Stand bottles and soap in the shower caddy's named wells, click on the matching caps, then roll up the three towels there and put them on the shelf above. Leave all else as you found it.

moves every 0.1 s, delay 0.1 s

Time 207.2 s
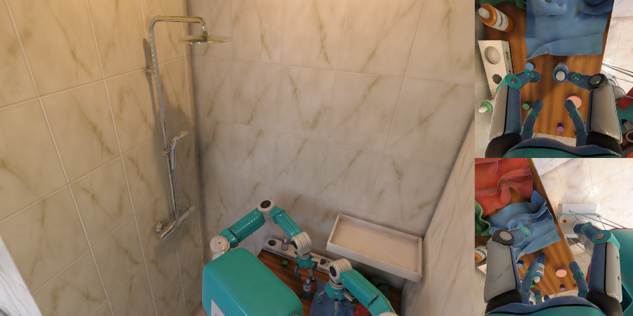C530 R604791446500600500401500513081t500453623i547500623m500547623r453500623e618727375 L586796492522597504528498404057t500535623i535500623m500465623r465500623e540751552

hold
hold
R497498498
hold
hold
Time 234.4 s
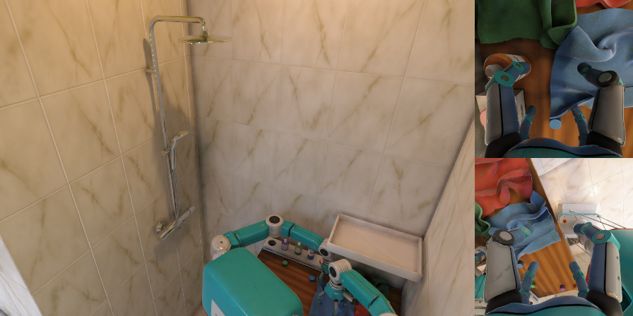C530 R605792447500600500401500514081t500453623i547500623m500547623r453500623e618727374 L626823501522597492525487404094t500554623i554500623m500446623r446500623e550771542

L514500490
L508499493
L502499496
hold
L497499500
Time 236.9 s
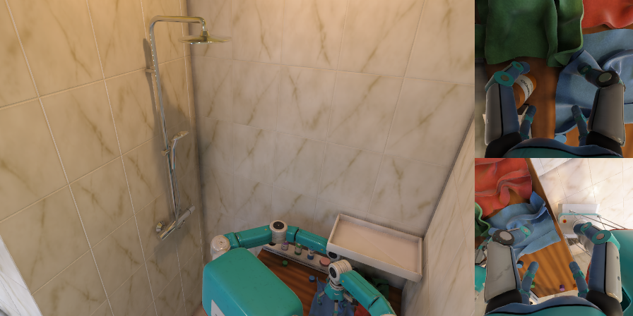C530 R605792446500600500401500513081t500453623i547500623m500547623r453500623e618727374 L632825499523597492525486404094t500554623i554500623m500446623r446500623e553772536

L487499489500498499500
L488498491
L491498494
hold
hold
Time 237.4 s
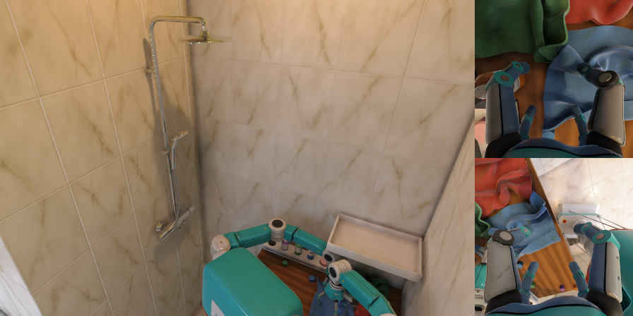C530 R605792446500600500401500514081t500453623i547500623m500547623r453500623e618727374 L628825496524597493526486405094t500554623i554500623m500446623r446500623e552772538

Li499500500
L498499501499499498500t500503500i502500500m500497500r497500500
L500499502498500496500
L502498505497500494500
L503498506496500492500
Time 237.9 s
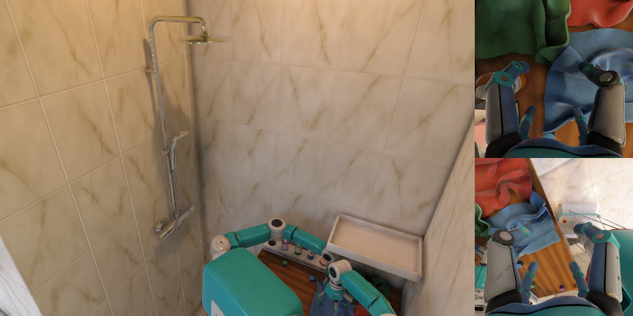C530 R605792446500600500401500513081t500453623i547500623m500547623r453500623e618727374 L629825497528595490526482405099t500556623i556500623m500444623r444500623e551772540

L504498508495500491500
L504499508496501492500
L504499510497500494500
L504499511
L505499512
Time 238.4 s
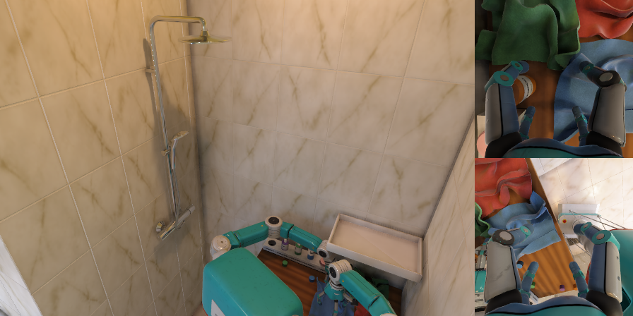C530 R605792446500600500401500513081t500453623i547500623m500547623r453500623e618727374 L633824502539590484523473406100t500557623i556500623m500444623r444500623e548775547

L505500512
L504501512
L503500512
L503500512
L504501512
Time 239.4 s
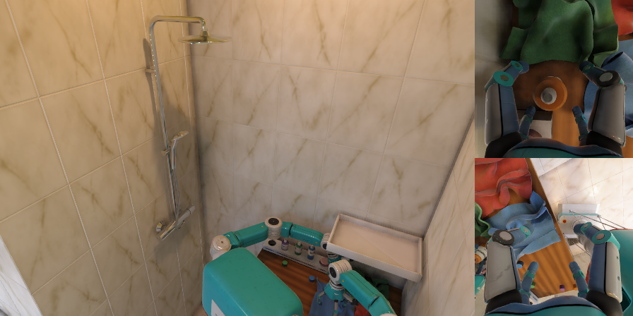C530 R605792446500600500401500514081t500453623i547500623m500547623r453500623e618727374 L640826514539591484523473406100t500557623i556500623m500444623r444500623e548777547

hold
hold
hold
Lt500493500i496500500m500505500r504500500
hold
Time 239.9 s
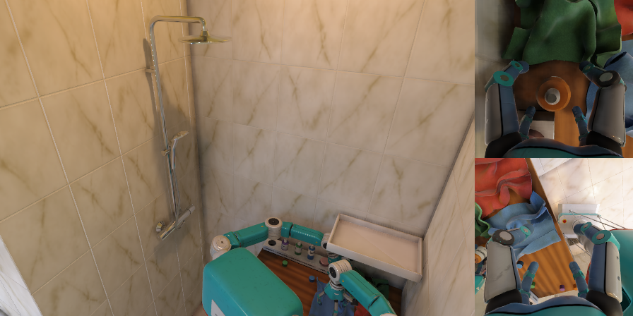C530 R605792446500600500401500513081t500453623i547500623m500547623r453500623e618727374 L640826515539591484523473406097t500555623i556500623m500444623r444500623e548777547

Li496500500r504500500
Li496500500m500505500r504500500
Li496500500m500505500r504500500
Li496500500m500505500r504500500
Lt500498500i496500500m500505500r505500500
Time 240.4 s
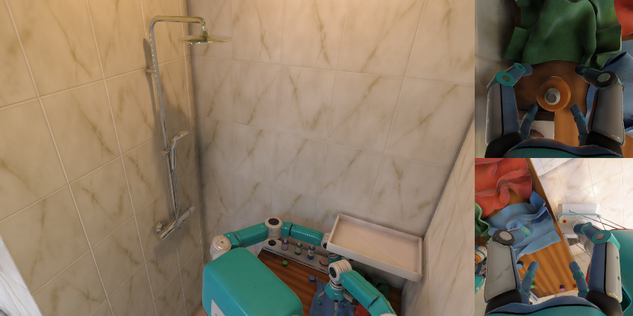C530 R605792446500600500401500513081t500453623i547500623m500547623r453500623e618727374 L640826515539591484523473406084t500550623i549500623m500452623r450500623e548777547

Lt500497500i495500500m500505500r505500500
Lt500497500i495500500m500505500r505500500
Lt500497500i495500500m500505500r505500500
Lt500495500i495500500m500505500r505500500
Lt500495500i495500500m500505500r505500500
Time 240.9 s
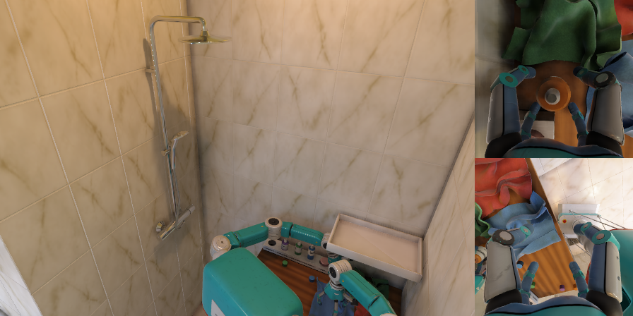C530 R605792446500600500401500513081t500453623i547500623m500547623r453500623e618727374 L640826515539591484523473406073t500545623i543500623m500459623r457500623e548777547

Lt500495500i495500500m500505500r505500500
Lt500495500i495500500m500505500r505500500
Lt500495500i495500500m500505500r505500500
Lt500495500i495500500m500505500r505500500
Lt500495500i495500500m500505500r505500500
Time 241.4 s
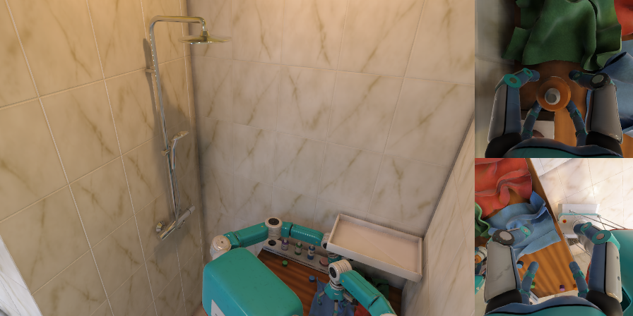C530 R605792446500600500401500514081t500453623i547500623m500547623r453500623e618727374 L640826515539591484523473406058t500537623i536500623m500466623r464500623e548777547

Lt500495500i494500500m500505500r506500500
Lt500495500i494500500m500505500r506500500
Lt500495500i494500500m500505500r506500500
Lt500495500i497500500m500505500r506500500
Lt500495500i500500499m500501500r501500500
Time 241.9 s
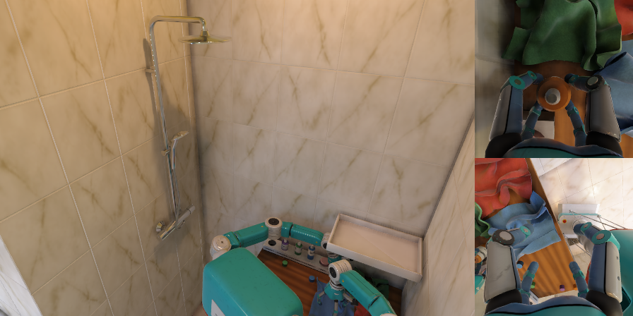C530 R605792446500600500401500513081t500453623i547500623m500547623r453500623e618727374 L640826515539591484523473406045t500530623i530500624m500471624r470500624e548777547

Lt500497499i493500498m500506498r506500498
Lt500491497i483500494m500515494r515500494
Lt500486494i475500490m500523490r523500490
Lt500484493i475500489m500524489r525500489
Lt500485494i476500490
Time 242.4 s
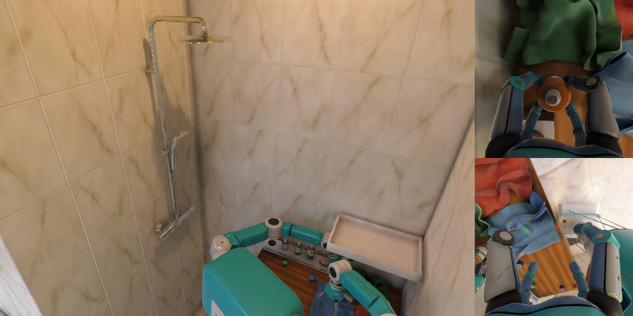C530 R605792446500600500401500514081t500453623i547500623m500547623r453500623e618727374 L640826515539591484523473406041t500528622i528500623m500473623r472500623e548777547

Lm500523490
hold
hold
hold
hold
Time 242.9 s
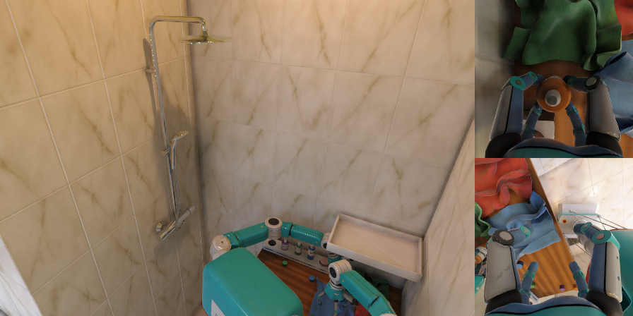C530 R605792446500600500401500514081t500453623i547500623m500547623r453500623e618727374 L640826515539591484523473406041t500528622i528500623m500473623r472500623e548777547

hold
hold
hold
hold
hold
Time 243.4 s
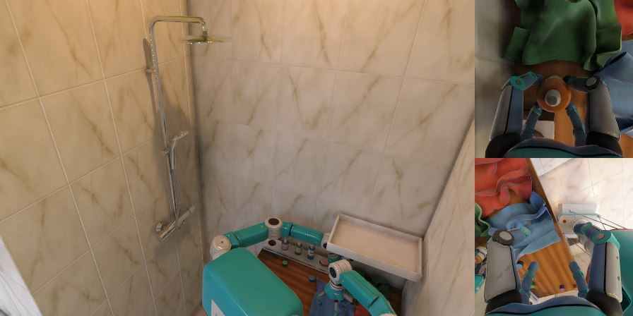C530 R605792446500600500401500514081t500453623i547500623m500547623r453500623e618727374 L640826515539591484523473406041t500528622i528500623m500473623r472500623e548777547

hold
L497499499
hold
hold
hold
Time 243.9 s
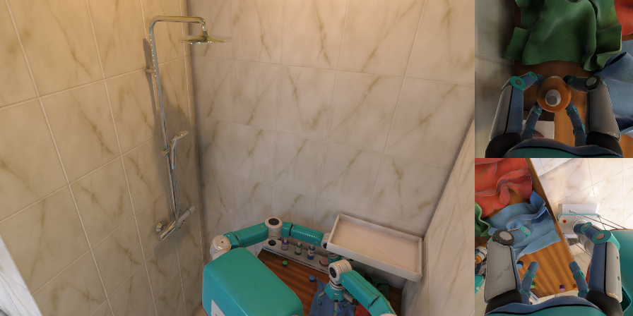C530 R605792446500600500401500514081t500453623i547500623m500547623r453500623e618727374 L640826515539591484523473406041t500528622i528500623m500473623r472500623e548777546

hold
hold
L498499499
hold
hold
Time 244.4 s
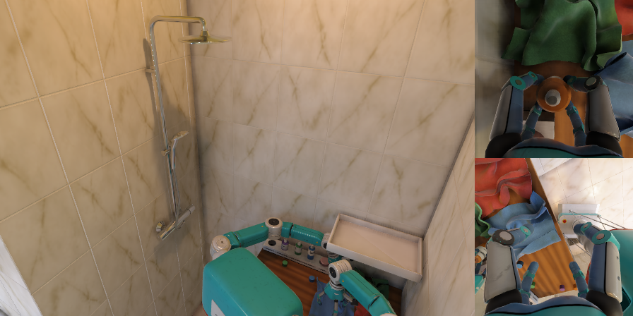C530 R605792446500600500401500514081t500453623i547500623m500547623r453500623e618727374 L641826514539591484523473406041t500528622i528500623m500473623r472500623e548777546

hold
hold
hold
L494495496
L490491492
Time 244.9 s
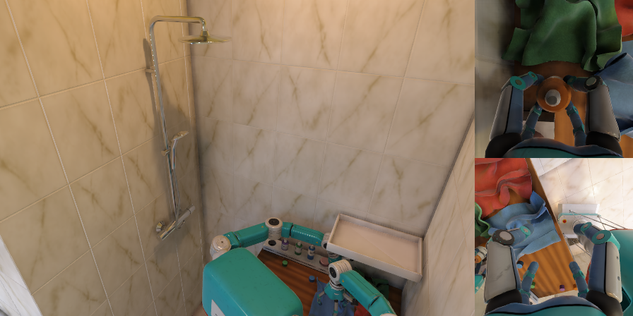C530 R605792446500600500401500514081t500453623i547500623m500547623r453500623e618727374 L640826514539591484523473406041t500528622i528500623m500473623r472500623e548777546

L482488490
L475487490
L473484497
L473482504
L472482507
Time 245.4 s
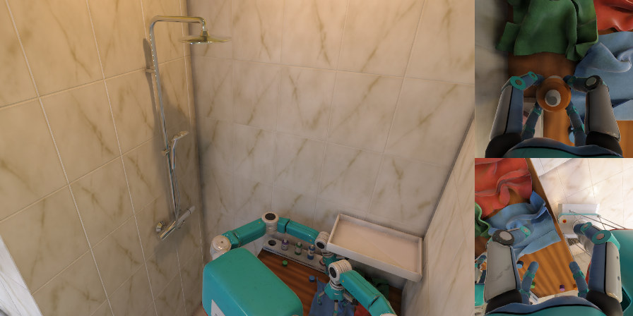C530 R605792446500600500401500513081t500453623i547500623m500547623r453500623e618727374 L629819512540590484523473406041t500528622i528500623m500473623r472500623e543772555

L471483506
L471485506
L470488507i477499491r524499490
L469493508i477499491r524499490
L468496508i477499491r524499490
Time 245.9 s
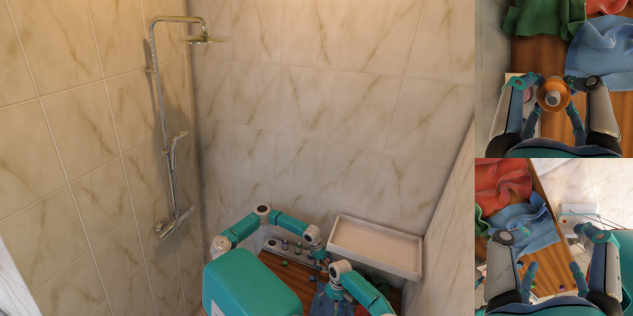C530 R605792446500600500401500513081t500453623i547500623m500547623r453500623e618727374 L614813516540590484523473406041t500528622i528500623m500473623r472500623e533769567

L468498508i477499491r524499490
L468498509i477499491r524499490
L469498510t500485494i477499491r524499490
L469498511i477499490r524499489
L469498512i477499490r524499489
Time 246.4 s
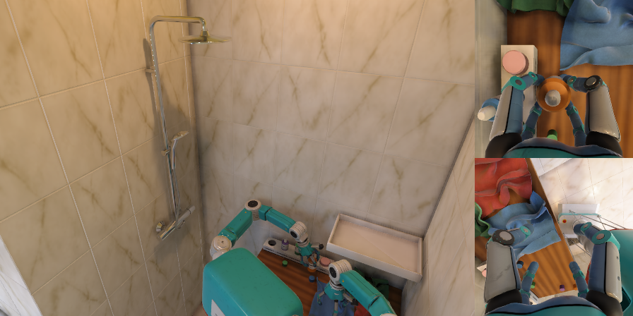C530 R605792446500600500401500514081t500453623i547500623m500547623r453500623e618727374 L598812522540590484523473406041t500528622i528500623m500473623r472500623e520768577

L470499513i477499491r524499490
L471499514i477499491r524499490
L471499514i477498491r524498489
L470499514i477498491r524498489
L471499514i477498491r524498489
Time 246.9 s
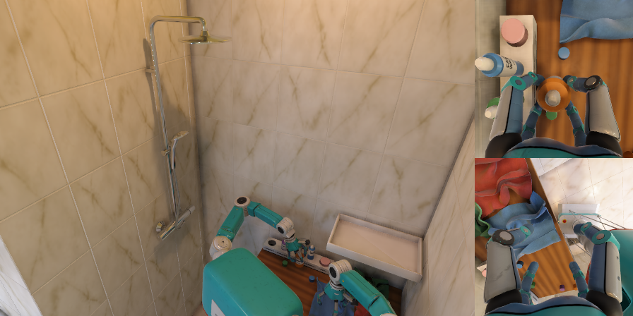C530 R605792446500600500401500514081t500453623i547500623m500547623r453500623e618727374 L583812530539591484523473406041t500528622i528500623m500473623r472500623e504768584

L471500514i477498491r524498489
L471500514i477498491r524498489
L471499514i477498491r524498489
L471499514i477498491r524498489
L471499514i477498491r524498489
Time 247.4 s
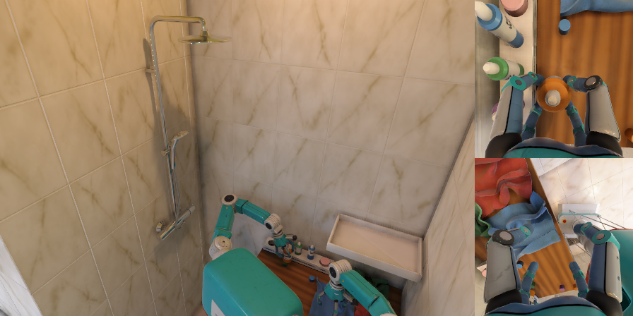C530 R605792446500600500401500513081t500453623i547500623m500547623r453500623e618727374 L568812538539591484523473406041t500528622i528500623m500473623r472500623e486768588

L471499515i477498491r524498489
L471499515i477498491r524498489
L471499515i477498491r524498489
L473499517i477498491r524498489
L476500520i477498491r524498489
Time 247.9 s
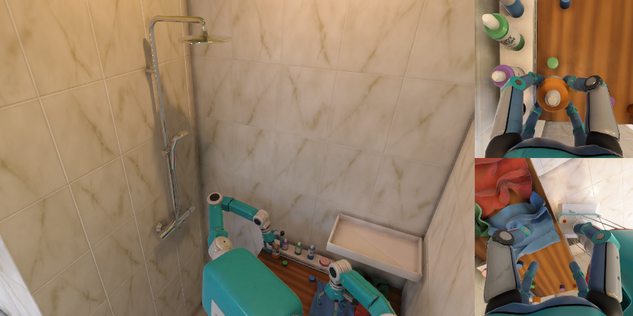C530 R605792446500600500401500513081t500453623i547500623m500547623r453500623e618727374 L553813547539591484523473406041t500528622i528500623m500473623r472500623e465765587

L482500525i477498491r524498489
L489500529i477498491r524498489
L498501530i477498491r524498489
L504502530i477498491r524498489e511508505
L508502530i477498491r524498489e516509507
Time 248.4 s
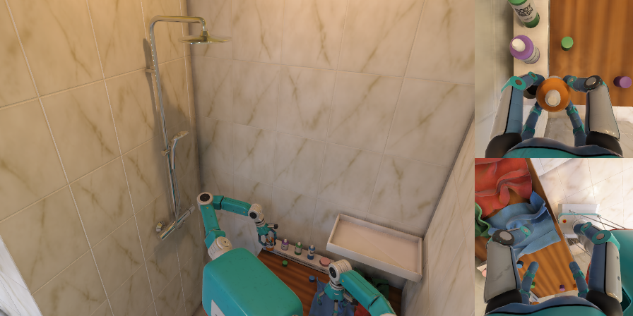C530 R605792446500600500401500514081t500453623i547500623m500547623r453500623e618727374 L550814562539591483523473407041t500528622i528500623m500473623r472500623e455763584

L509500529501500499500i477498491r524498489
L507500522i477498491r524498489
L503500515i477498491r524498489
L501500507i477498491r524498489
Li477498491r524498489
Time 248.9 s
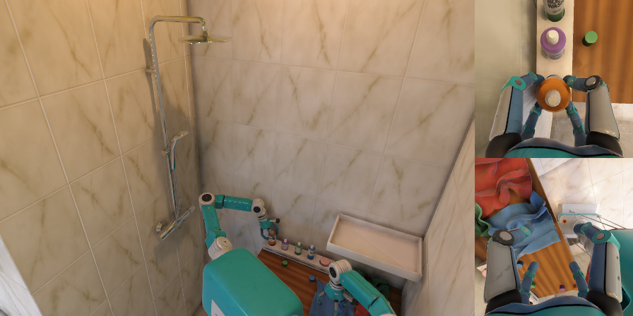C530 R605792446500600500401500514081t500453623i547500623m500547623r453500623e618728374 L554815573539590484523473406041t500528622i528500623m500473623r472500623e457764585

Li477498491r524498489
Li477498491r524498489
Li477498491r524498489
L498498500500500501500i477498491r524498489
L499499500i477498491r524498489
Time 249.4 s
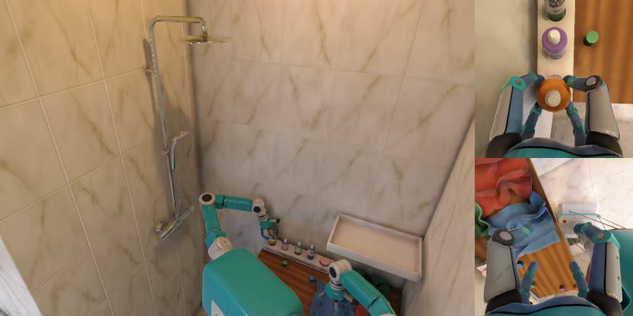C530 R605792446500600500401500514081t500453623i547500623m500547623r453500623e618728374 L554815573538591484523474406041t500528622i528500623m500473623r472500623e457764585

L501500499500500502500i477498491r524498489
L501501499501500503500i477498491r524498489
L500503499501500503500i477497491r524498489
L499505499i477497491r524497489
L498506500i477497491r524497489
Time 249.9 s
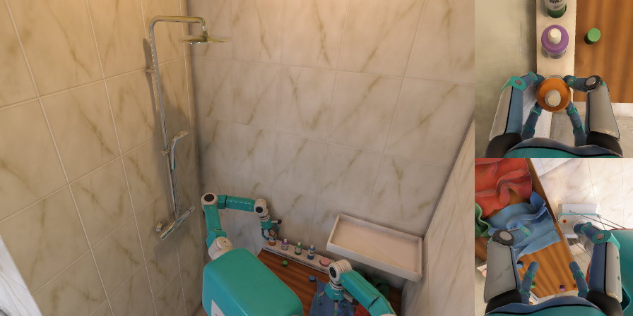C530 R605792446500600500401500514081t500453623i547500623m500547623r453500623e618728374 L555817573535593485524476406041t500528622i528500623m500473623r472500623e460765586

L498507500i477497491r524497489
L499508499i477497491r524497489
L499507499i477497491r524497489
L498507499i477497491r524497489
L498507500i477497491r524497489
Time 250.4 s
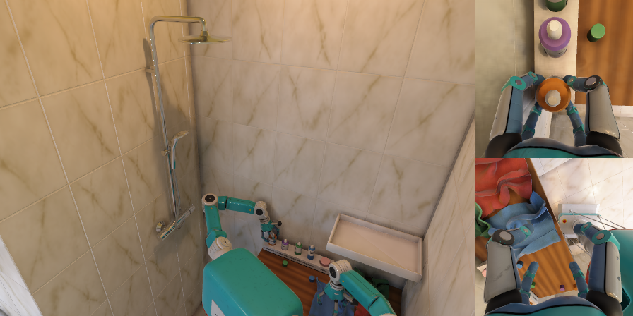C530 R605792446500600500401500514081t500453623i547500623m500547623r453500623e618728374 L555821573535592485524475406041t500528622i528500623m500473623r472500623e460767586

L498508500i477497491r524497489
L499507500i477497491r524497489
L498505499i477497491r524497489
L498503499i477497491r524497489
Li477497491r524497489
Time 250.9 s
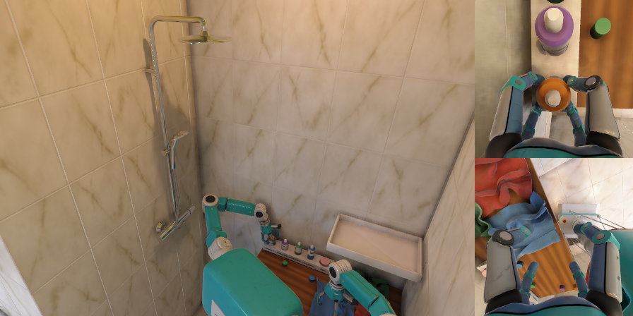C530 R605792446500600500401500514081t500453623i547500623m500547623r453500623e618728374 L555825573535593485524475406041t500528622i528500623m500473623r472500623e461769587

Li477497491r524497489
Li478497491r524497489
Li478497491r524497489
L499499500t500488495i483498494m500518493r519498492
Lt500496499i494499499m500506498r507499498
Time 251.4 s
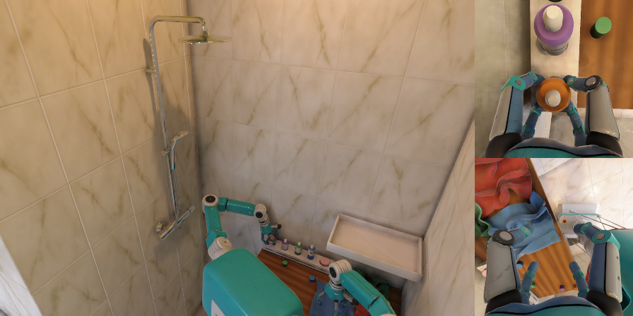C530 R605792446500600500401500514081t500453623i547500623m500547623r453500623e618728374 L555825573535592485524475406041t500528622i528500623m500473623r472500623e461769587

Lt500501500i501500500m500499500r499500500
L498498500t500502500i502500500m500498500r498500500
Lt500503500i503500500m500497500r497500500
L498499499t500504500i503500500m500496500r496500500
Lt500506500i506500500m500493500r492500500
